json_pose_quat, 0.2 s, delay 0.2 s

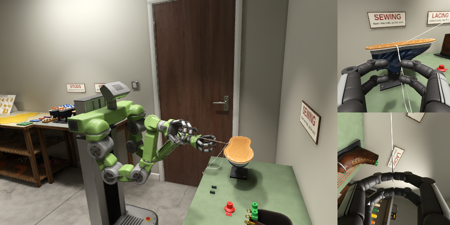R 625 -249 1134, 90 -43 0, 18 36 91, 0, tips 18 -7 130, 18 5 131, -18 7 130, -18 -5 130. L 671 82 958, 97 -22 0, -22 -97 -12, 23, tips 18 19 131, 18 -19 131, -18 -19 131, -18 19 131. Base. Camera 890 -1037 1444, -40 89 -24, 92 39 -5
{"right": {"position": [0.625, -0.249, 1.134], "rotation": [0.663, 0.508, 0.492, 0.244], "gripper": 0.000, "thumb": [0.018, -0.007, 0.130], "index": [0.018, 0.005, 0.131], "middle": [-0.018, 0.007, 0.130], "ring": [-0.018, -0.005, 0.130]}, "left": {"position": [0.671, 0.082, 0.958], "rotation": [0.036, 0.696, -0.122, 0.707], "gripper": 0.023, "thumb": [0.018, 0.019, 0.131], "index": [0.018, -0.019, 0.131], "middle": [-0.018, -0.019, 0.131], "ring": [-0.018, 0.019, 0.131]}, "base": [0.000, 0.000, 0.000]}

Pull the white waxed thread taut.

{"right": {"position": [0.575, -0.353, 1.185], "rotation": [0.663, 0.509, 0.492, 0.243], "thumb": [0.018, -0.004, 0.129], "index": [0.018, 0.001, 0.128], "middle": [-0.018, 0.002, 0.128], "ring": [-0.018, 0.000, 0.128]}, "left": {"position": [0.667, 0.047, 0.980], "rotation": [-0.063, 0.655, -0.269, 0.703], "gripper": 0.022}}
